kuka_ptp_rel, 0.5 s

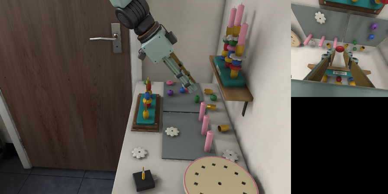R joints -42 47 103 -94 24 130, 815 531 161, 62 2 -78, -1 100 1, 37. Torso joints 158. Base. Camera 711 -254 599, -7 84 -54, 100 8 -1

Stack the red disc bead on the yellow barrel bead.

PTP_REL {A1 -5.65, A2 -3.69, A3 9.72, A4 2.69, A5 6.67, A6 12.35}
GRIP(31.0)
